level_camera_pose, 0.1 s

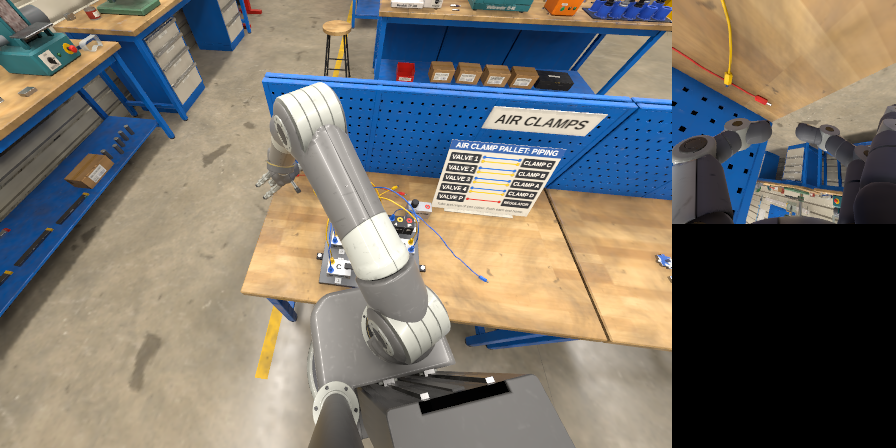R -217 781 715, -14 85 51, -85 16 -50, 27, tips 0 -26 158, 30 122 159, 0 24 160, -30 122 160. Base. Camera 890, 0 85 52, 100 0 0
R446695429486585551415516450027t500500500i500500500m500500500r500500500 B500500500

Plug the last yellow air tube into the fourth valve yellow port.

R449697434494588547405509471027t500499500i500503497r500504496
